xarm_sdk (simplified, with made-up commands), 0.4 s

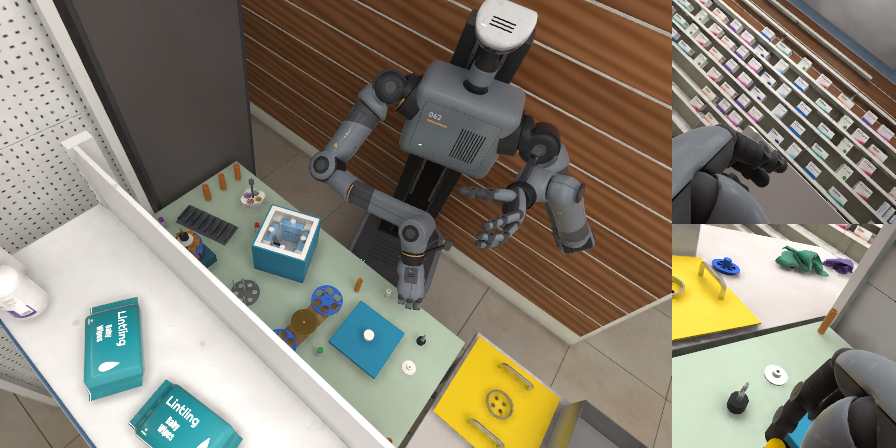R 522 80 89, -4 21 -98, 98 21 1, 3, tips 16 32 124, 24 58 125, 6 44 66, -13 42 59. L 485 82 480, 49 -87 -1, -85 -48 -21, 96, tips 17 13 122, 29 -106 123, 6 -107 125, -18 -107 121. Camera 1035 -56 1049, -56 -14 -82, -40 91 12
right.set_servo_cartesian([522.4, 79.9, 89.1, 179.5, -12.1, 102.0])
right.set_gripper_position(23)
right.move_thumb(15.9, 32.0, 123.6)
right.move_index(24.5, 58.0, 125.2)
right.move_middle(5.6, 44.1, 66.4)
right.move_ring(-13.4, 41.9, 58.8)
left.set_servo_cartesian([485.0, 82.2, 480.3, -92.6, -78.1, -148.1])
left.set_gripper_position(850)
left.move_thumb(16.9, 12.6, 122.0)
left.move_index(29.1, -106.0, 123.5)
left.move_middle(5.6, -106.9, 124.6)
left.move_ring(-18.0, -107.0, 121.0)

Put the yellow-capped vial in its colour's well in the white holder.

right.set_servo_cartesian([476.7, 20.3, 110.7, 180.0, -12.5, 120.0])
right.set_gripper_position(0)
right.move_thumb(17.4, 39.7, 121.9)
right.move_index(23.5, 50.0, 122.5)
right.move_middle(5.6, 44.1, 65.9)
right.move_ring(-13.2, 41.3, 59.0)
left.set_servo_cartesian([484.8, 81.2, 480.4, -92.9, -78.0, -147.9])
